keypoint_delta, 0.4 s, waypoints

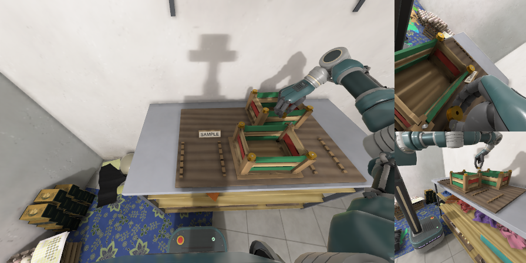R 368 396 427, -1 100 1, -97 0 -24, 18, tips 15 27 125, 24 61 125, 6 59 126, -10 43 56, -22 42 50. Base. Camera 1389, -1 77 64, 100 1 0

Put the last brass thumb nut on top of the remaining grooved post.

R543508480486499497516499499t501515496i499492497m500492496r500500500l500500500 B500500500
